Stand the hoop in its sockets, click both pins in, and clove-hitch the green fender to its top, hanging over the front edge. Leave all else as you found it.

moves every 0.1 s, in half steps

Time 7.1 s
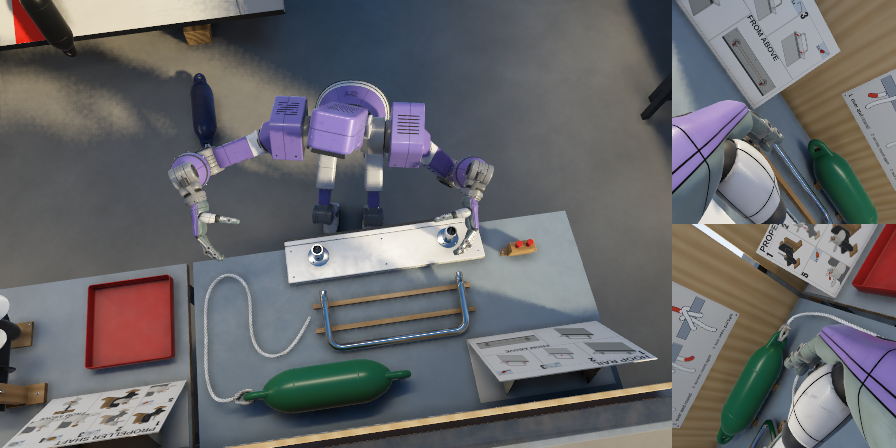C568 R410850377589516457454542421096t515488623i521606624m504606625r487607622e377893463 L572875388417511446446466577096t515512623i521394624m504394625r487393622e591928468

hold
R500494500e497490507 L500494500e508490511
R500480502e493468519 L500480502e516468528
R501462504e492446526 L500464502e522446537
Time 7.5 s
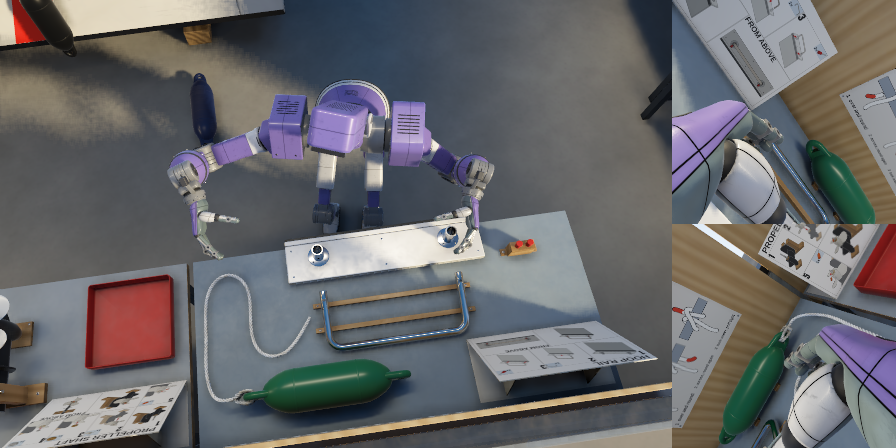C568 R410847378589516457454542421096t515488623i521606624m504606625r487607622e376890465 L572871388417511446446466577096t515512623i521394624m504394625r487393622e593925470

R501450504498500500500e492432526 L500452502498500500500e523436535
R500444500e489426524 L500446500e529432528
R500448498e491428520 L500446500e527434520
R500456498e494442515 L500456500e517444516
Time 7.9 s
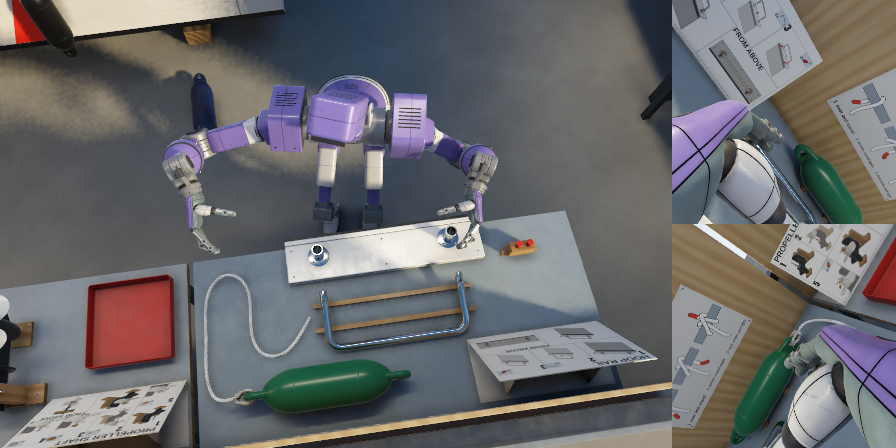C568 R410836378589516457454541421096t515488623i521606624m504606625r487607622e374875470 L572860388416510446446467577096t515512623i521394624m504394625r487393622e599911476

R500464498e498450512 L500464500e511450517
R500468498502500500500e498454512 L500468498e509452519
R500482498e500466510 L500480498502500500500e505460519
Re501484508 Le502478514
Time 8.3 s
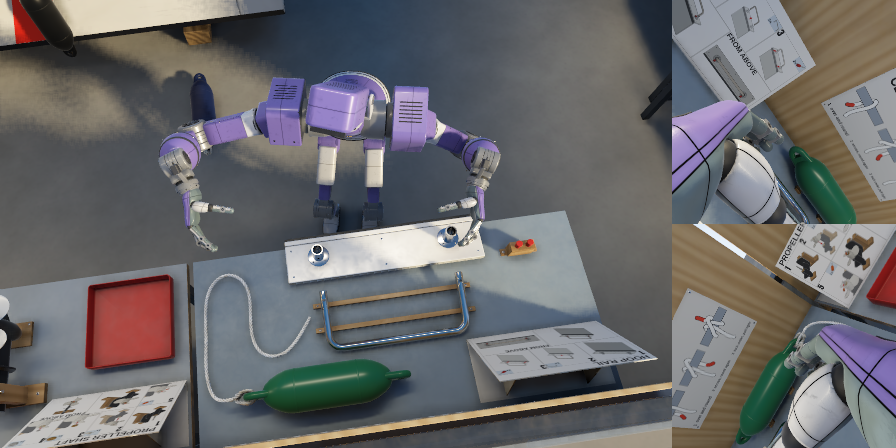C568 R410830378589516457455542421096t515488623i521606624m504606625r487607622e373865472 L572855388416511446446466577096t515512623i521394624m504394625r487393622e601901480

hold
hold
hold
hold
hold
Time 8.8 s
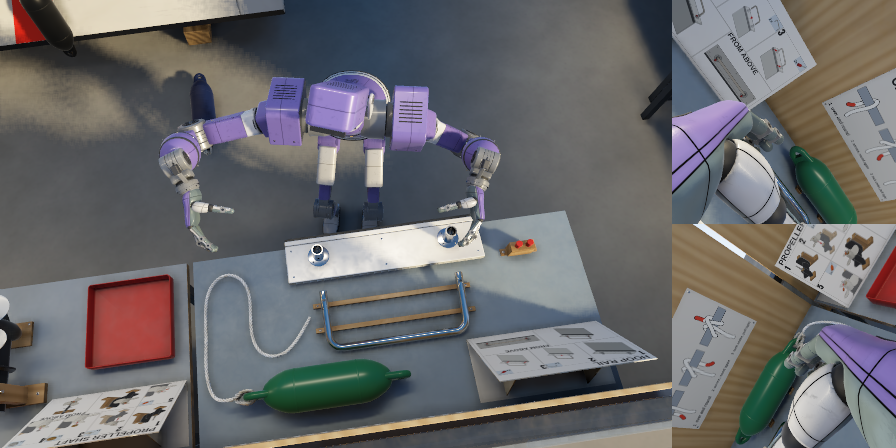C568 R410831377589516457454542421096t515488623i521606624m504606625r487607622e373865473 L572855388416511446446466577096t515512623i521394624m504394625r487393622e601901481

L501496494498500500500
L504492485494500499500
L506486473490498498500e511490490
L506482463487498496500e519482489
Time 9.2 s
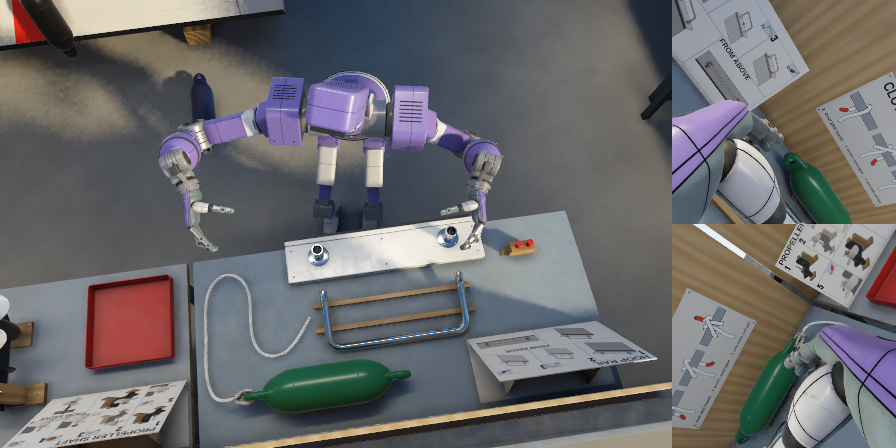C568 R410831377589516457454542421096t515488623i521606624m504606625r487607622e373865473 L573853383417509445445471578096t515512623i521394624m504394625r487393622e602900479

L507478452483498494500e522480483
L508476444479496493500e521478477
L509474436476496491500e524474474
L508472432474494488500e526468472
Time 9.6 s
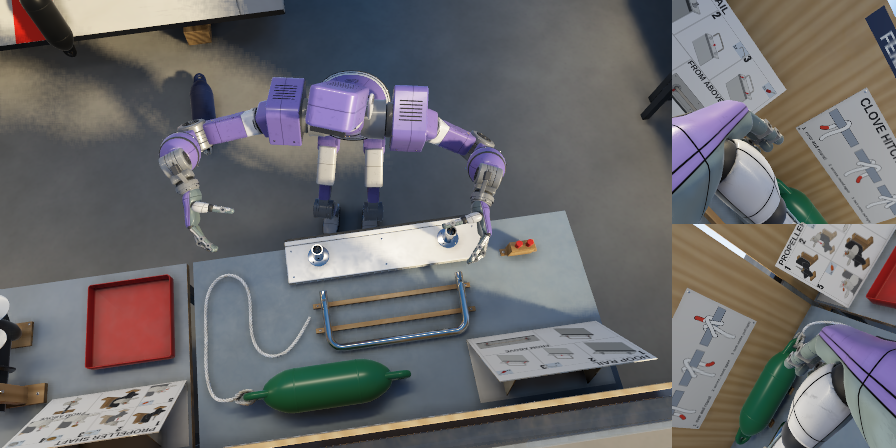C568 R410831377589516457454542421096t515488623i521606624m504606625r487607622e373865473 L575848371418505443443486581096t515512623i521394624m504394625r487393622e607895474

L507474428469494482500e526464470
L505476426466494479500e527460468
L503480429464494473500e527454468
L502484433463494467500e527448468
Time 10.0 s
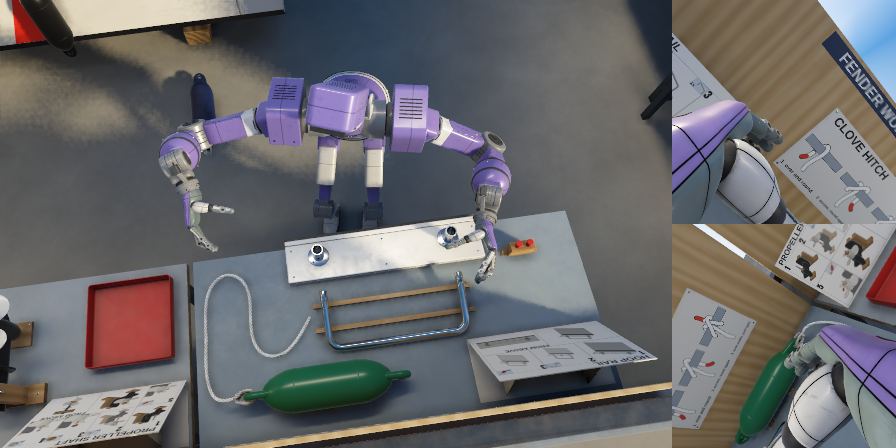C568 R410831377589516457454542421096t515488623i521606624m504606625r487607622e373865473 L576843356421505439440517578096t515512623i521394624m504394625r487393622e613886468

L499490439462496461500e526444470
L496500448459498458500e524442470
L496508458458502452500
L496520470459506445500
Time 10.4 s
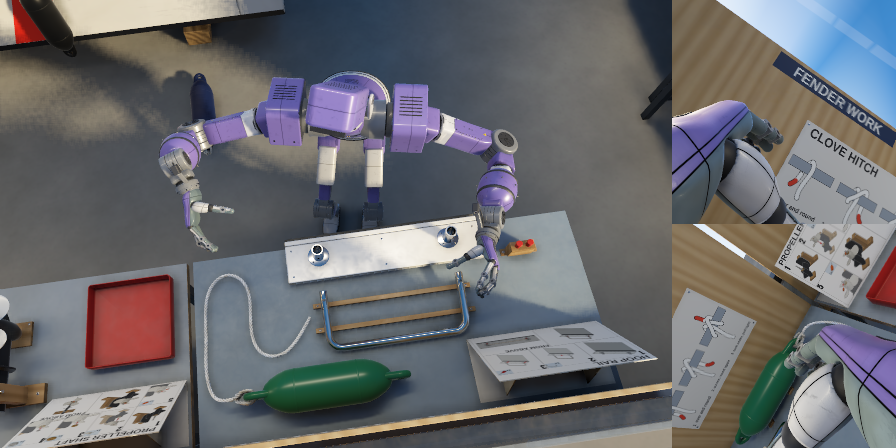C568 R410831377589516457454542421096t515488623i521606624m504606625r487607622e373865473 L575844345423512437453556568096t515512623i521394624m504394625r487393622e618873462

L500528486461510441500
L502540502464516439500
L509548517468520438500
L519556532474524437500e510424497
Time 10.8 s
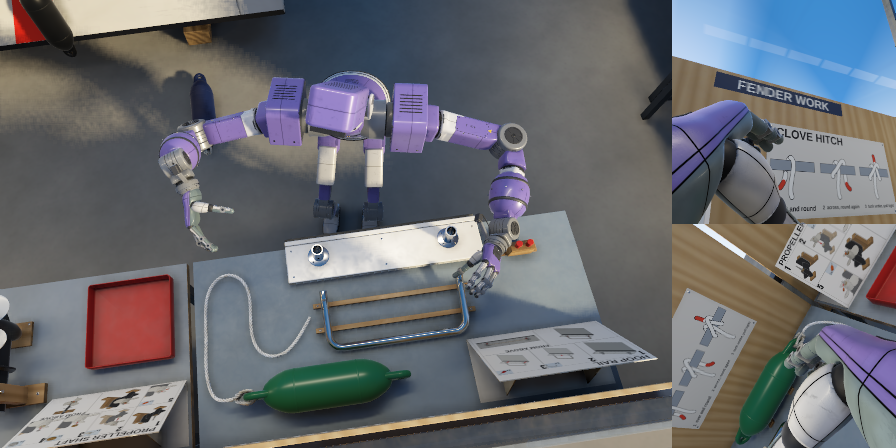C568 R410831377589516457454542421096t515488623i521606624m504606625r487607622e373865473 L576852346425528440487583554096t515512623i521394624m504394625r487393622e621859459

L531562546481528438500e507420503
Re500500500 L545564560485530440500e505422505
L553564571492532445500e501434506
L563554581498532448500e500438510
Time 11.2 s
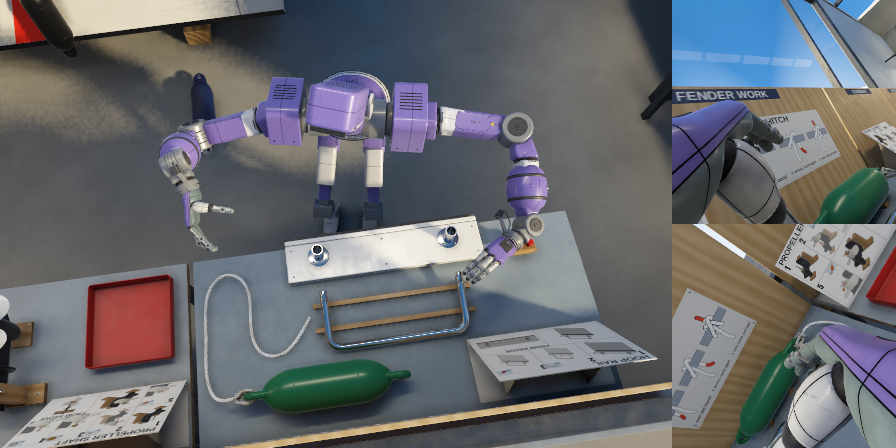C568 R410830378589516457455542421096t515488623i521606624m504606625r487607622e373865473 L587868360433556452540583540096t515512623i521394624m504394625r487393622e622843460

L570550590505532451500e496440515
L573538592508528458500e496448513
L573528594513526464500e494452515
L568516589514524470500e494460513
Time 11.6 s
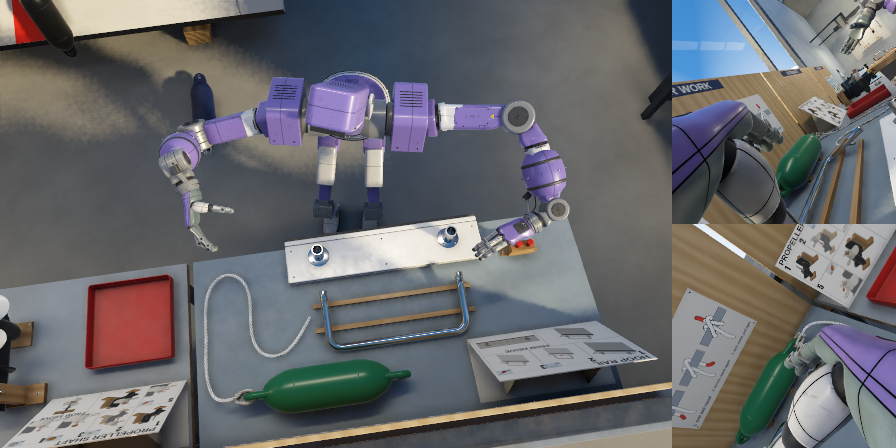C568 R410831378589516457454542421096t515488623i521606624m504606625r487607622e373865473 L602876380444576467568564534096t515512623i521394624m504394625r487393622e622831463

L559510580514520476500e494468513
L551504571513516480500
L539500557512512486500
L529498542509508491500
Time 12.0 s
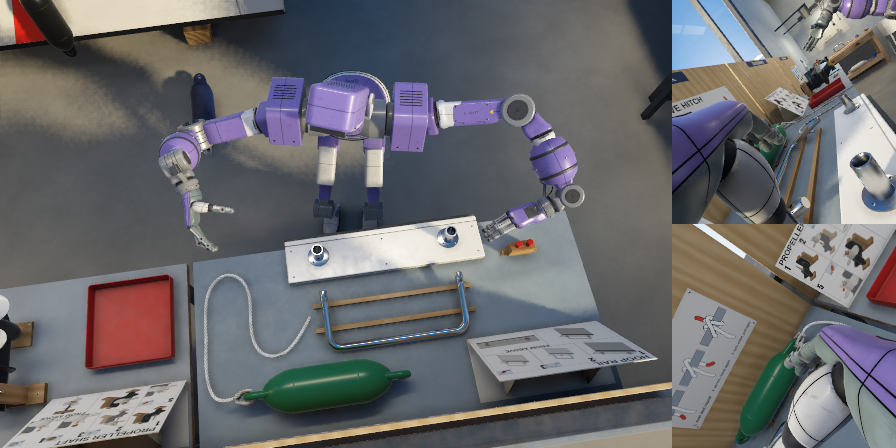C568 R410831378589516457454542421096t515488623i521606624m504606625r487607622e373865473 L613877395452585480580552531096t515512623i521394624m504394625r487393622e620825465

L516498524505506495500
L505500509
hold
L500500500502500500500
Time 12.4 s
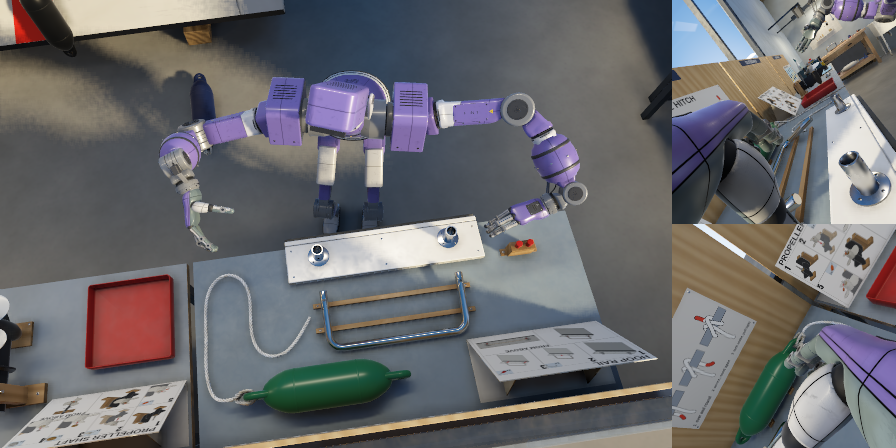C568 R410831377589516457454542421096t515488623i521606624m504606625r487607622e373865473 L614877397453586482581550531096t515512623i521394624m504394625r487393622e620824466

hold
hold
R502500500500500498500
R508496497500500490500
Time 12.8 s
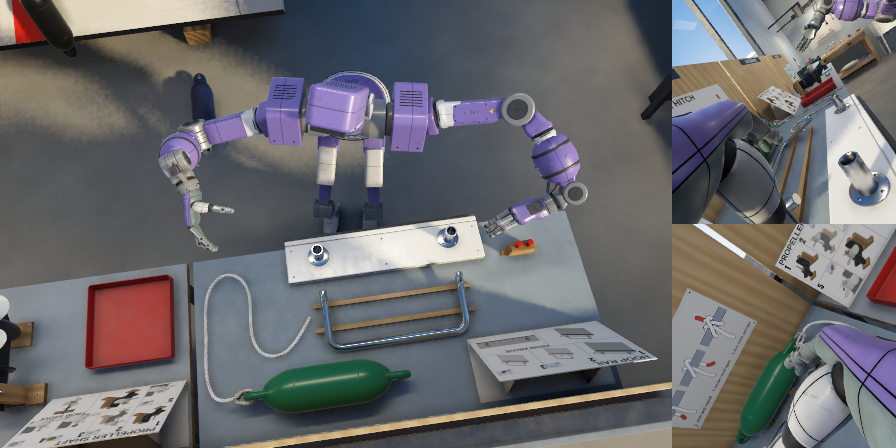C568 R410830377589515457455542421096t515488623i521606624m504606625r487607622e373865473 L614877397453587482581550531096t515512623i521394624m504394625r487393622e620824466

R515492492500498476500
R524488486502496461500
R530484481504494447500
R535476478508492430500e511530480
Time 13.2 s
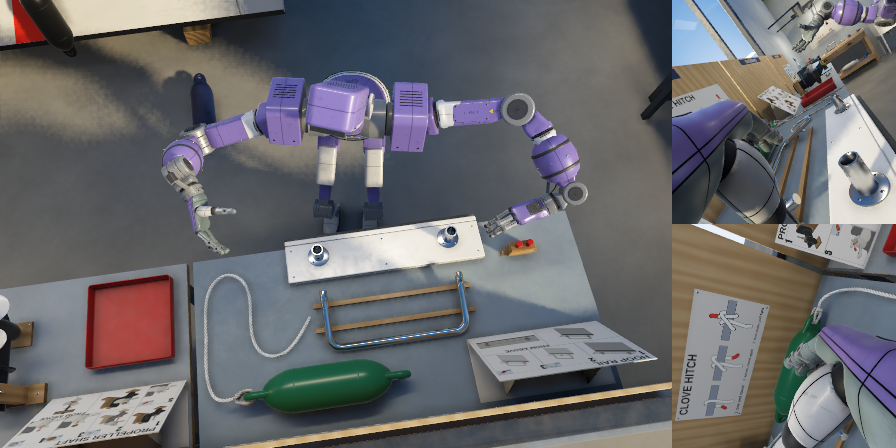C568 R416826374591487460473555421096t515488623i521606624m504606625r487607622e374869470 L614877397453587482581550531096t515512623i521394624m504394625r487393622e620824466

R537470474512488417500e514534476
R536466470518484402500e520538469
R531466465524480391500e523544466
R526468456534476379500e528546457
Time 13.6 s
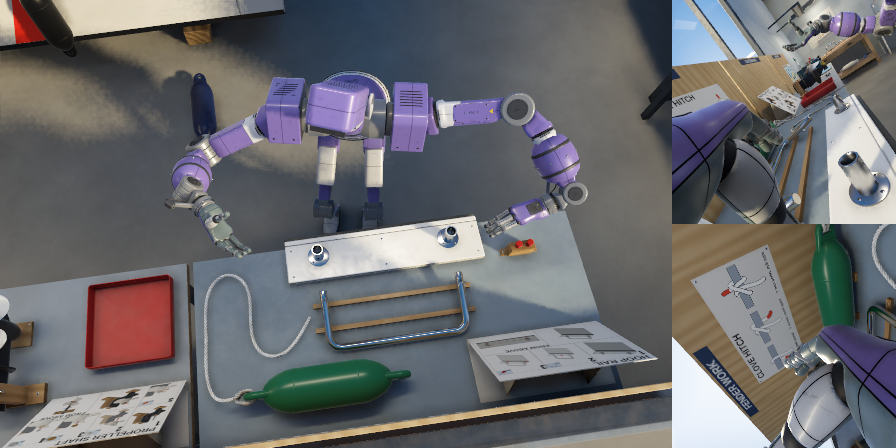C568 R422817368565433464530566431096t515488623i521606624m504606625r487607622e378876464 L614877397453587483581550531096t515512623i521394624m504394625r487393622e620824466

R520476446544470374500e533544451
R521488436552462365500e540544443
R525506425560454363500e546540440
R539530411568448360500e551536436
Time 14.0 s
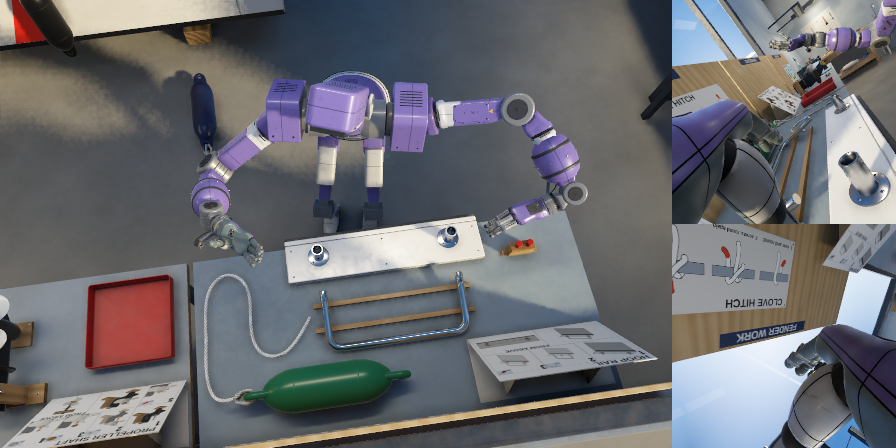C568 R424814355508417445589531465096t515488623i521606624m504606625r487607622e386885452 L614877397453587482581550531096t515512623i521394624m504394625r487393622e620824466

R562554402578442359500
R593576403585440364500
R626594410591438369500
R658608423599440376500e566504427
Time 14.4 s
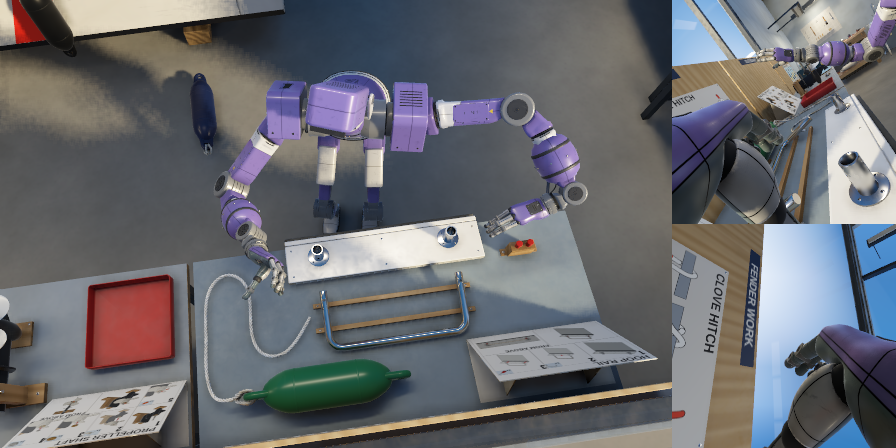C568 R445834331485487402576435497096t515488623i521606624m504606625r487607622e400891437 L614877397453587482581550531096t515512623i521394624m504394625r487393622e620824466

R677612443601448390500e562490428
R675606465598464410500e560478430
R655596483591480436500e555466433 L500500500
R631584494583494457500e549454436
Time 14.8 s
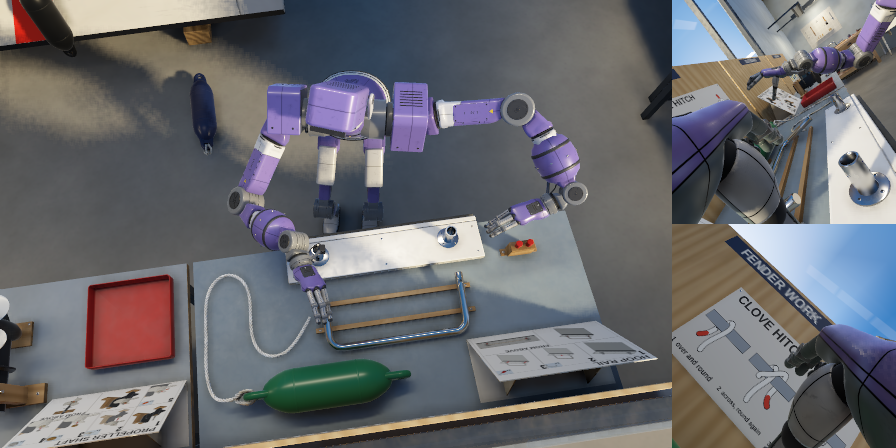C568 R481858325518552416533417455096t515488623i521606624m504606625r487607622e413888423 L614877397453587482581550531096t515512623i521394624m504394625r487393622e620824466

R608576504573504475500e546446440
R585566513565512486500e543444447
R566560520558518493500e541444453
R548554525550522498500e538446460
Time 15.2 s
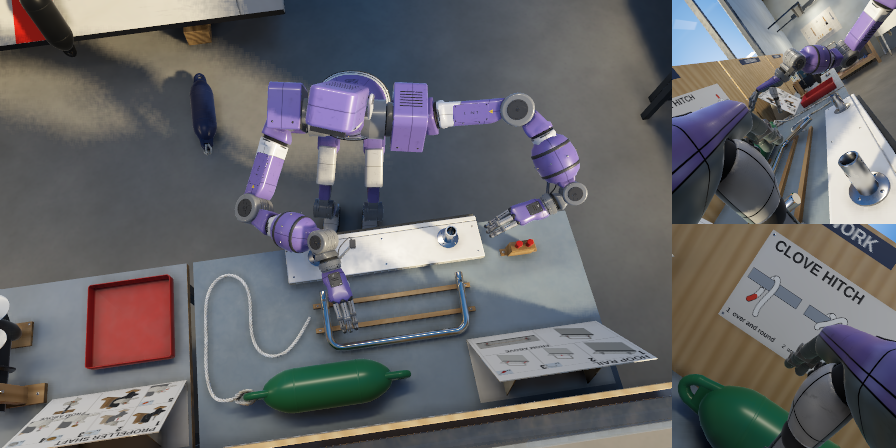C568 R498874329518582445519443420096t515488623i521606624m504606625r487607622e423877412 L614877397453587483581550531096t515512623i521394624m504394625r487393622e620824465

R532544525541524504500e534448469
R518534526533524505500e529454475
R510528525528524508500e527458480
R503522522522522509500e526462482
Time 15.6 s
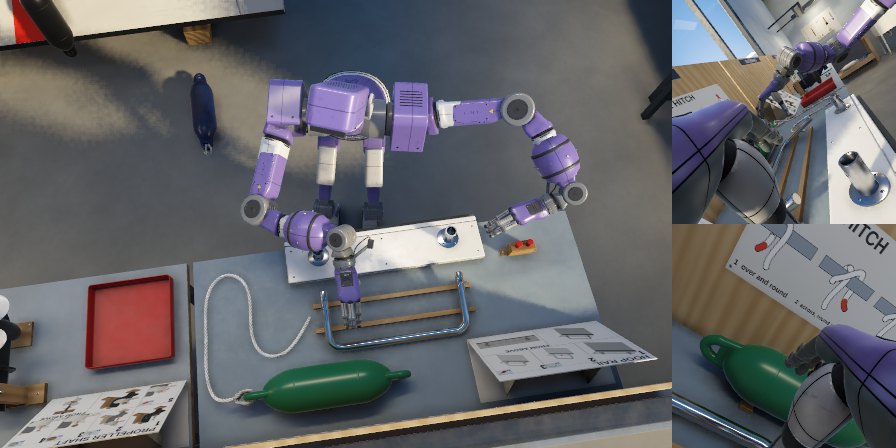C568 R501881335506593464505463407096t515488623i521606624m504606625r487607622e430867406 L614877397453587482581550531096t515512623i521394624m504394625r487393622e620824465

R500514516513518508500e518470487
R498510512509512507500e513480492
R499506508507508505500e511486494
R498500502
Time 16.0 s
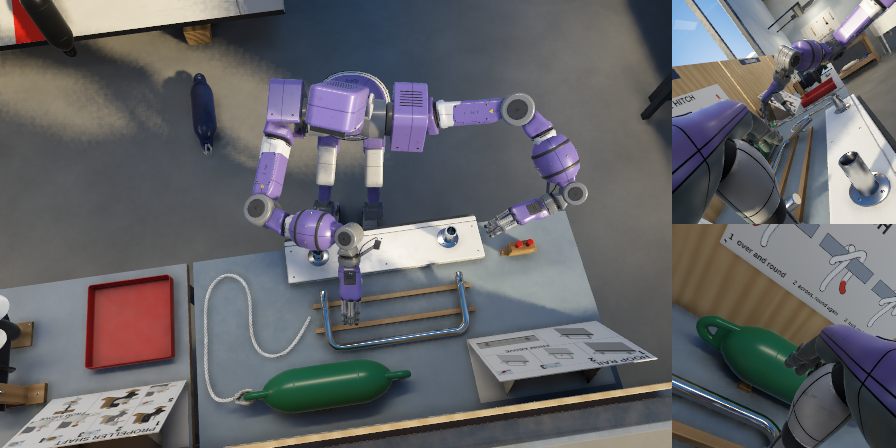C568 R501883337499595469498469405096t515488623i521606624m504606625r487607622e433863404 L614877397453587482581550531096t515512623i521394624m504394625r487393622e620824465

hold
hold
hold
B502500506
B507499521
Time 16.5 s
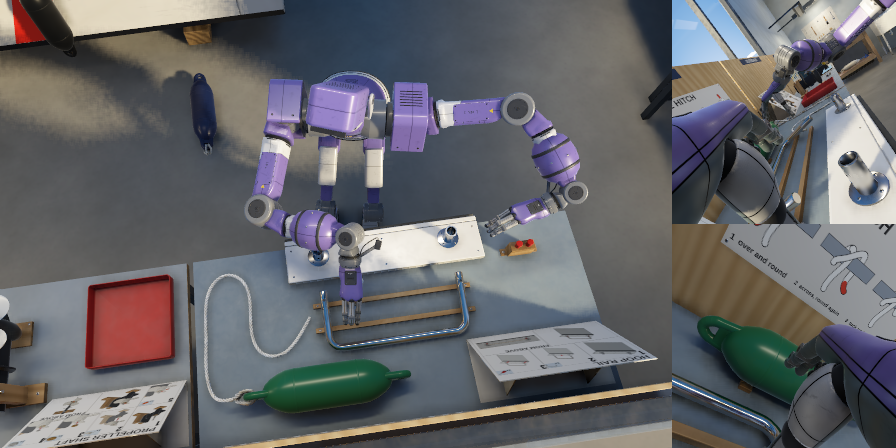C568 R502883337500595469500469405096t515488623i521606624m504606625r487607622e433862403 L615877398453587482581550532096t515512623i521394624m504394625r487393622e620824466

B513497539
B518496553
B519497558
B518497553
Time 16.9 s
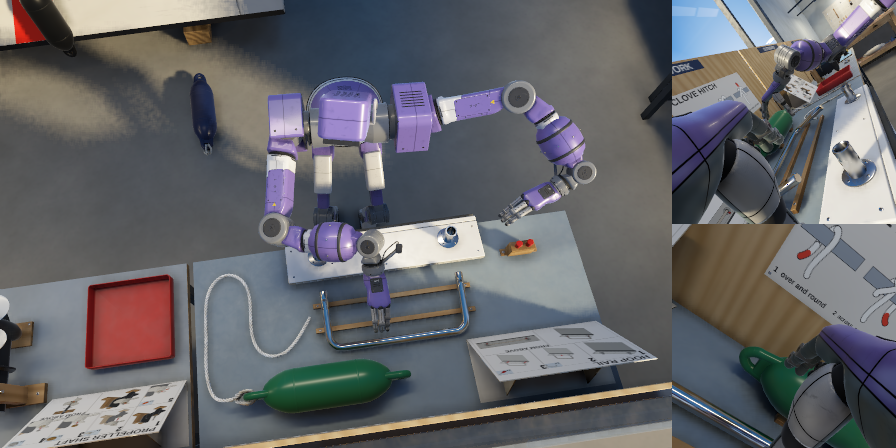C568 R524883332504595470514469406096t515488623i521606624m504606625r487607622e445862389 L627877409457587475575550544096t515512623i521394624m504394625r487393622e621824476

B513498538
B506499519
hold
hold
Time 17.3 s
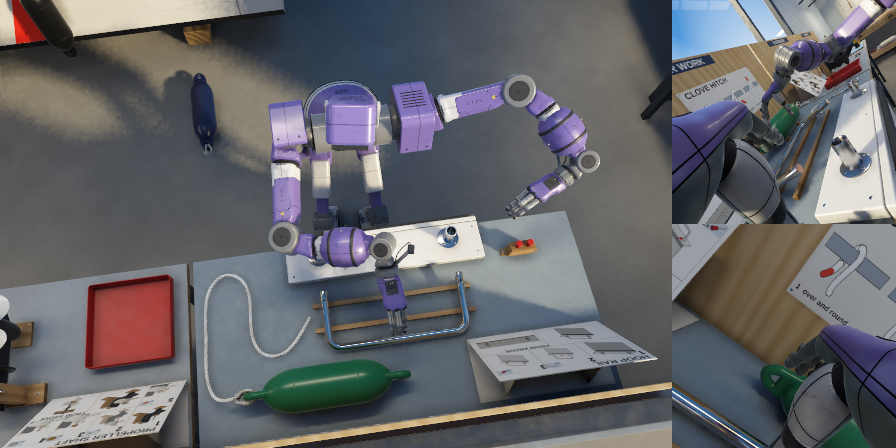C568 R532883331506595470519469407096t515488623i521606624m504606625r487607622e452862382 L631877413458587473572550547096t515512623i521394624m504394625r487393622e622824482

hold
hold
hold
hold
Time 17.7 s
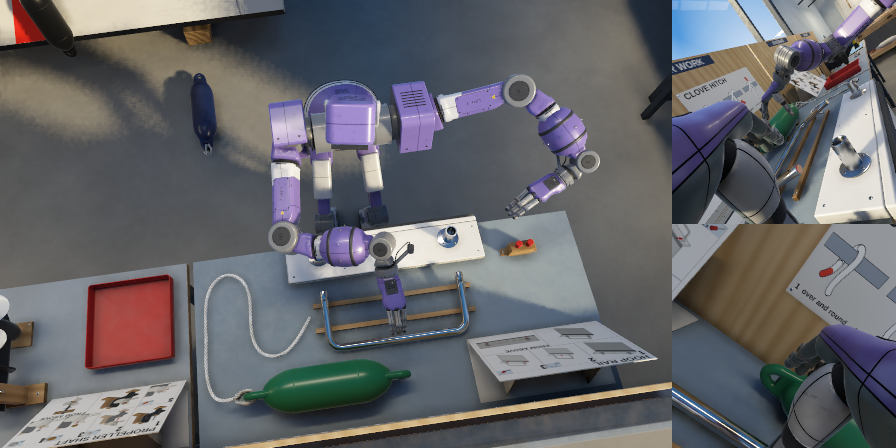C568 R532883331506595470518469407096t515488623i521606624m504606625r487607622e452862382 L631877413458587473573550547096t515512623i521394624m504394625r487393622e622824482

R505514491504502501500t500502501i500498501m500498500r500498500
R507528481510504502500t500507501i500493501m500492500r500492500
R511536476512504502500t500511501i500489501m500488500r500488500
R510536474512504500500t500512501i500487500m500488500r500488500
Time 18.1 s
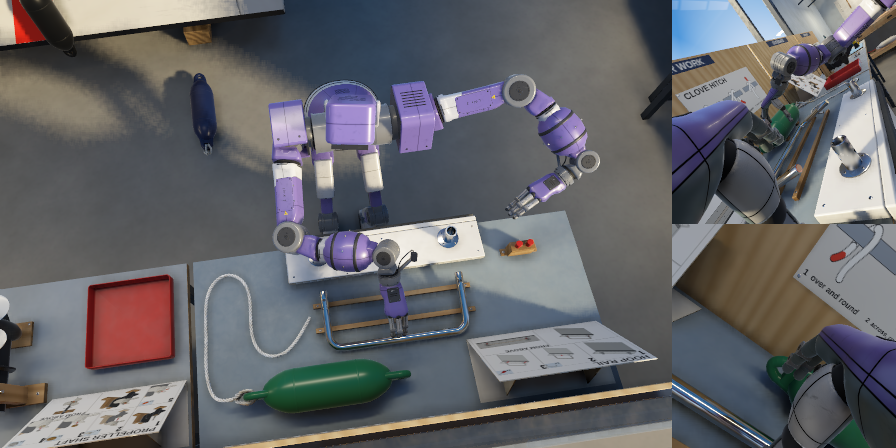C568 R534889328504597476517476404085t515497624i521596626m504597625r488597622e455863382 L631877413458587473573550547096t515512623i521394624m504394625r487393622e622824482

R511536476512504500500t500512500i500489500m500488500r500488500
R509534476512504502500t500512500i500488500m500488500r500488500
R509534478510502502500t500511500i500488500m500488500r500488500
R507536479510502502500t500512500i500489500m500488500r500489500
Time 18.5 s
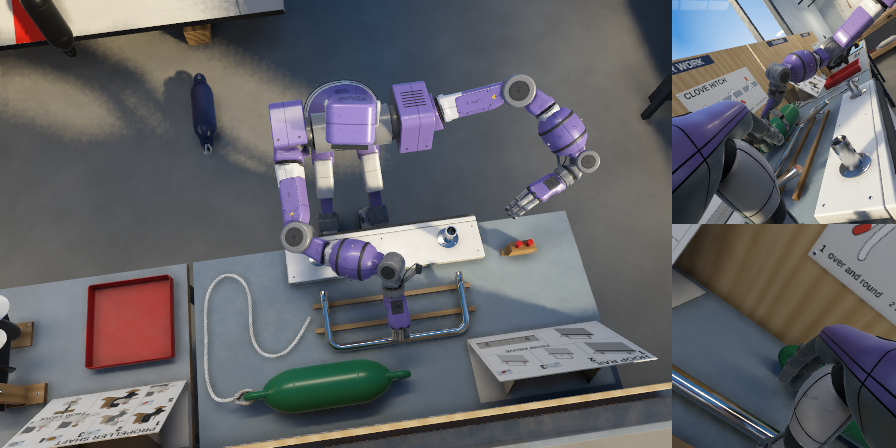C568 R535896324502599484515484402060t515509624i521583625m504584625r488584622e461865383 L631877413458587473573550547096t515512623i521394624m504394625r487393622e622824482

R505538479512502500500t500511500i500495500m500497500r500495500
R505538481514502500500t500499500m500499500
R504538483512502502500t500501500i500499500m500498500r500498500
R504540483512500502500t501511498i500492499m500495499
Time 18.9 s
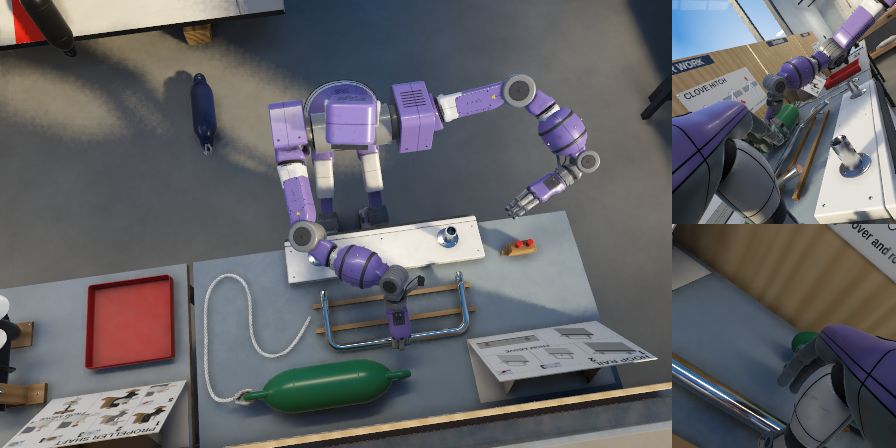C568 R537905320500600495513495401048t515515625i521577625m504578625r488578622e467866384 L631877413458587473573550547096t515512623i521394624m504394625r487393622e622824482

R502540484512500502500t502529493i500483497m500490498
R502540486510500500500t500502500i500499500m500499500e525496504
R502536490506500501500t499490502i500506501e517494504
R501534492504500501500e511494504
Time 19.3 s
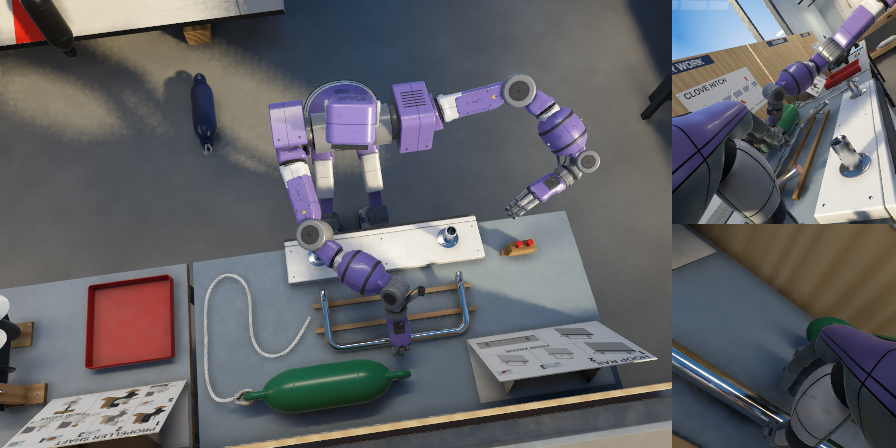C568 R537913317499600502514502401038t515522624i521574625m504575625r488577622e472865385 L631877413458587473573550547096t515512623i521394624m504394625r487393622e622824482

R501534496e507494503
R500532498t500498500e502496500
R500526498
R500518498
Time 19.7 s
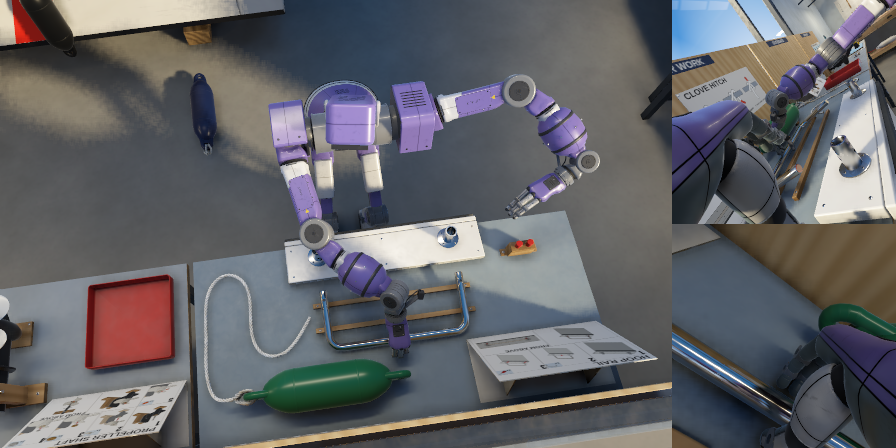C568 R537919316499600503514503401043t515518625i521575625m504576625r488577622e474865386 L631877413458587473573550547096t515512623i521394624m504394625r487393622e622824482

R500510500
hold
Ri500502500
hold
Re500496500
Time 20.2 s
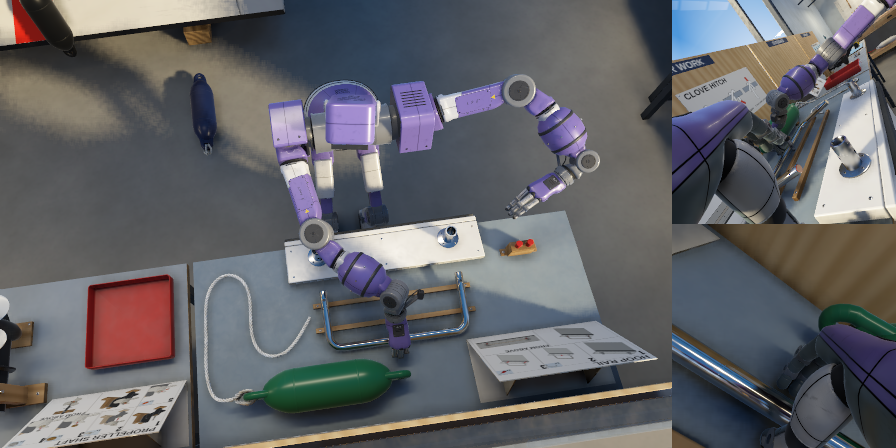C568 R537919316500600502514502401043t515518625i521575625m504576625r488577622e473865386 L631877414458587473573550547096t515512623i521394624m504394625r487393622e622824482

R500504502
R500502502i501503501m500501501
hold
hold
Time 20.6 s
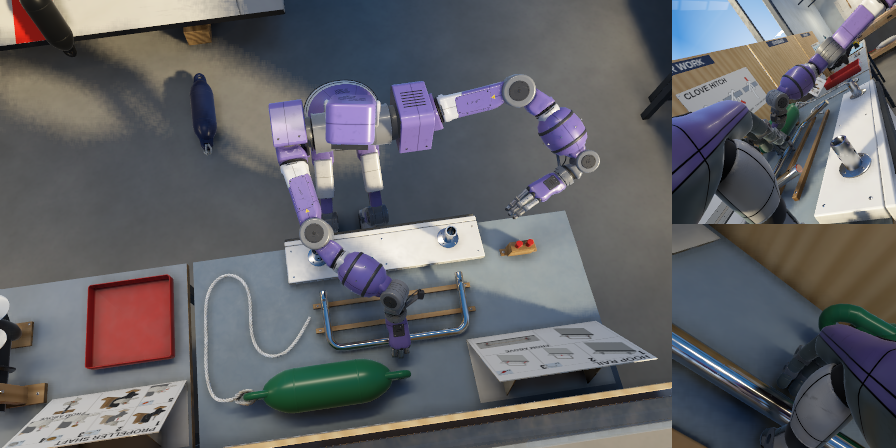C568 R537919317499600502514502401044t515518625i521577626m504577626r488577622e473864385 L631877413458587473573550547096t515512623i521394624m504394625r487393622e622824482

Rt500503500i500498500m500497500r500497500
Rt500506500i500495500m500494500r500495500
Ri500494500r500495500
Rt500505500m500494500r500495500
Rt500505500i500494500m500494500r500495500
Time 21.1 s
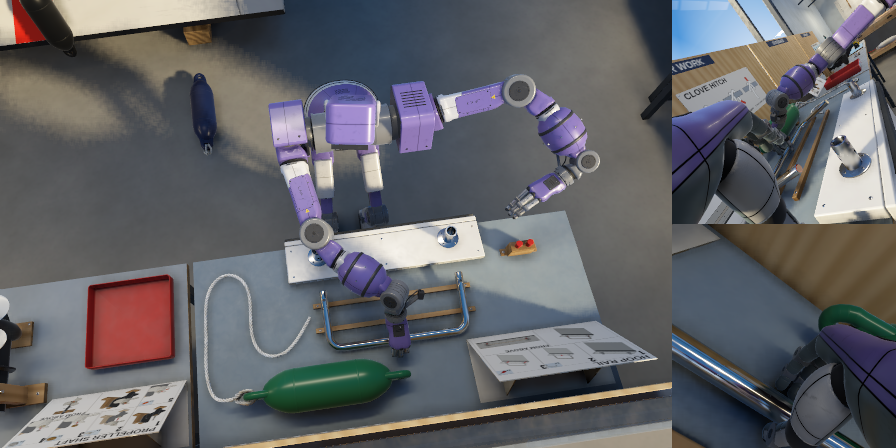C568 R537919316499600502514502401034t515523625i521573626m504571626r488572622e473864386 L631877413458587473573550547096t515512623i521394624m504394625r487393622e622824482

Ri500494500m500494500r500495500
Rt500500499i500494500m500494500r500495500
Rt500499500i500493500m500494500r500495500
Ri500493500m500494500r500495500
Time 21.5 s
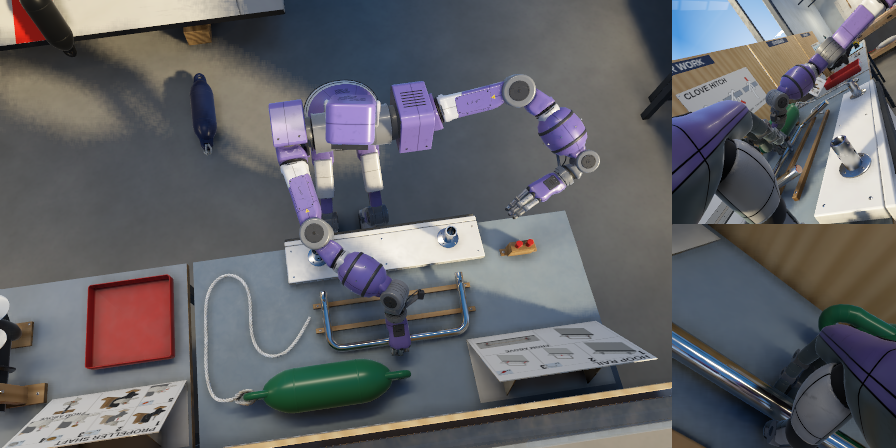C568 R537919316499600502514502401026t515525624i521568626m504564626r488565622e473864386 L631877413458587473573550547096t515512623i521394624m504394625r487393622e622824482

Ri500492499m500499499r500495500
Ri500492499m500500499r500495500
Ri500493499r500500499
Rt501518496i499490497m500493498r500496499
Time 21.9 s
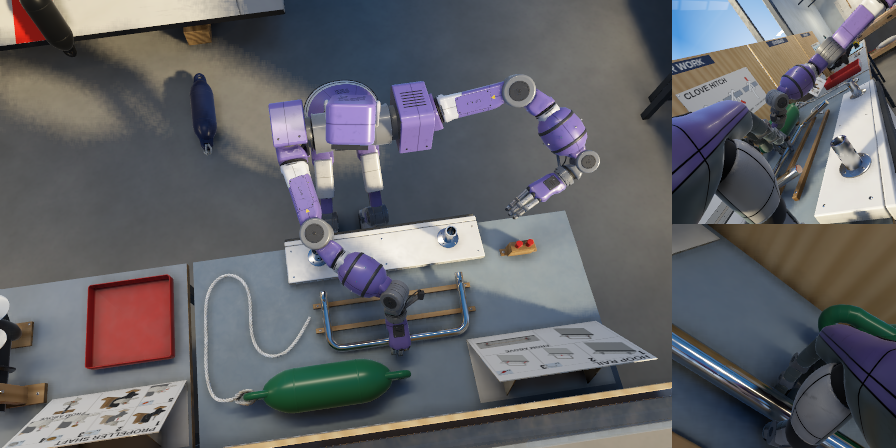C568 R537919316499600502514502401023t515524625i522562626m504563625r487563622e474864386 L631877413458587473573550547096t515512623i521394624m504394625r487393622e622824482

Rt503535487i498481492m500488496r500494498
Rt506545478i498474487m501485494r501493498
Rr501492497
R498502502t506544478i499473487m501484493
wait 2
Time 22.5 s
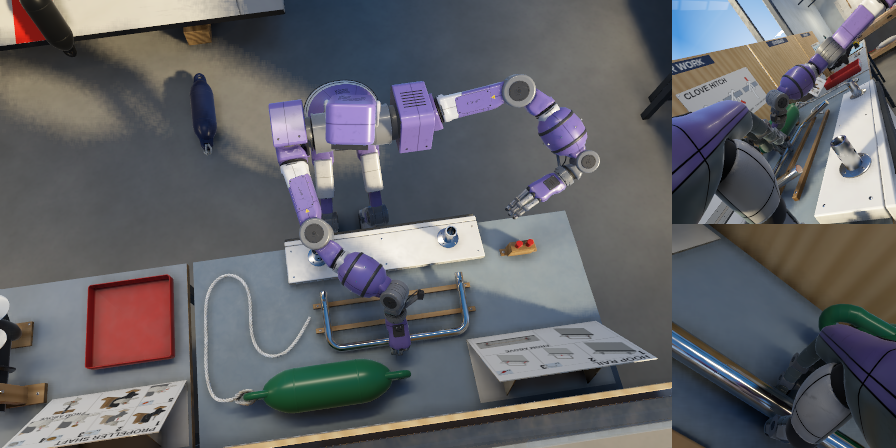C568 R537919316499600502514502401018t515528624i521560625m504561625r488562622e473864386 L631877413458587473573550547096t515512623i521394624m504394625r487393622e622824482

hold
R498482502e493484495
R497460505
R496440511
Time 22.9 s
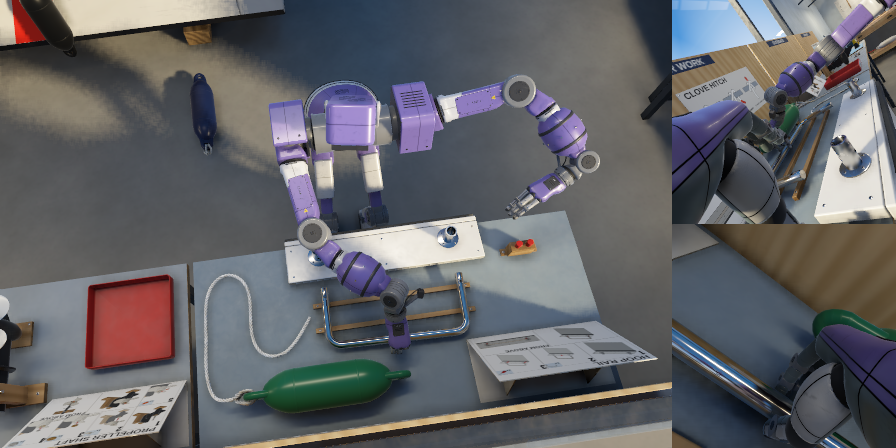C568 R536915317499600502514502401018t516526625i521559625m504559625r488559621e472862385 L631877413458587473573550547096t515512623i521394624m504394625r487393622e622824482

R497430523i498475489m501487495r500496499
R495422533
R494422541
R493426548
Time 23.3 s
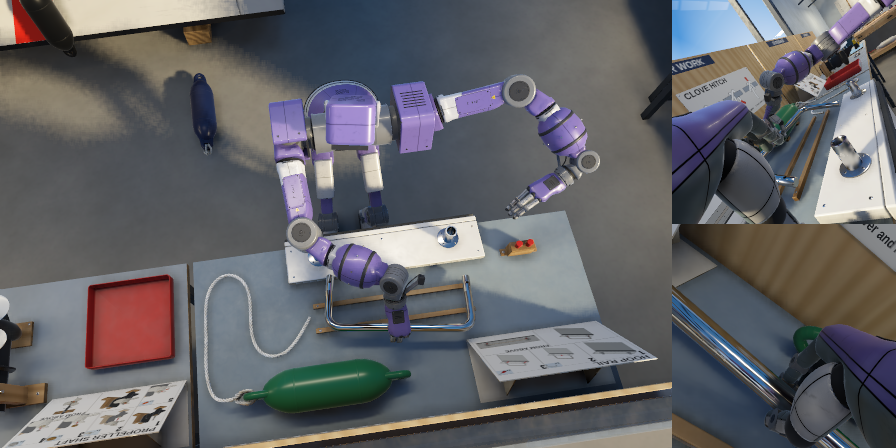C568 R535900324499600502514502401003t518538621i522559625m504555624r487558621e465856382 L631877413458587473573550547096t515512623i521394624m504394625r487393622e622824482

R492434554t501536481i498473487m501487493r501494498e469468493
R491440558t500530484i498471486m501491496r501494498e469472495
R491444564e471476496
R492450570t502527486r500498500e473480498
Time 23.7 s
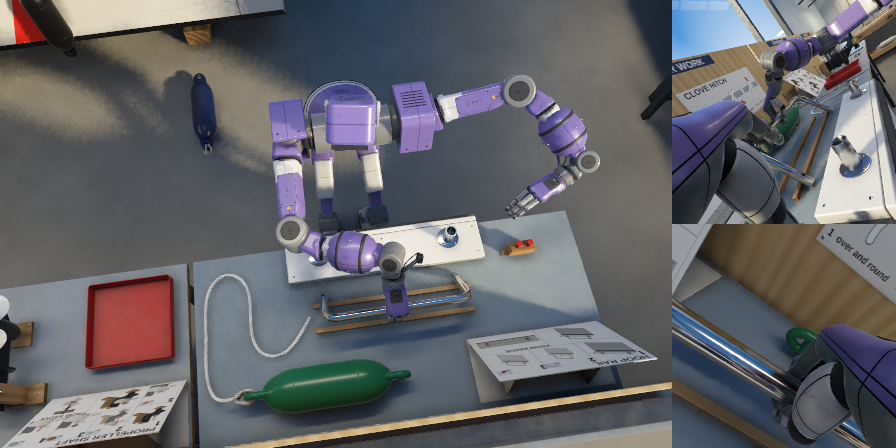C568 R534888337500600502513502401000t515543620i520552623m505548621r488553619e458851381 L631877413458587473573550547096t515512623i521394624m504394625r487393622e622824482

R491458572e477480497
R489462576m500495498r500499500e480486499
R488468571i499477488r500498499e488492500
R495478547r500497499e494492501
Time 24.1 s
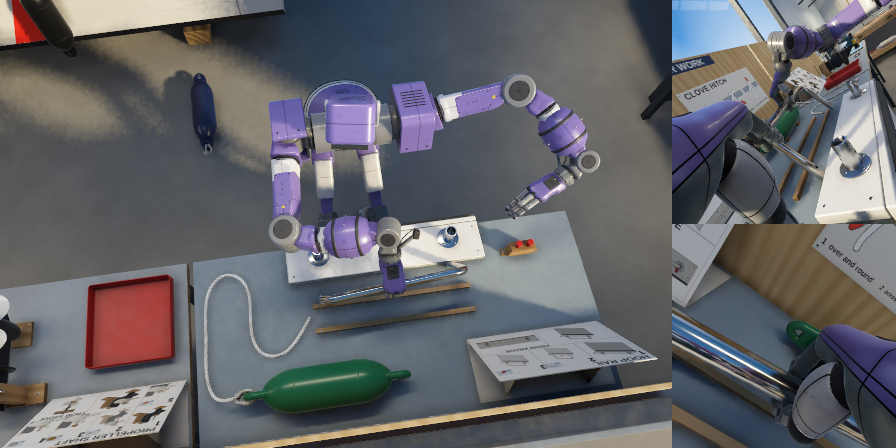C568 R531882352500600502514502401000t515543620i520551623m506547622r488552619e454848381 L631877413458587473573550547096t515512623i521394624m504394625r487393622e622824482

Rm499494497e500496500
Rt503528485r500499500
Rr500499500
R500494502i498476488r500498500
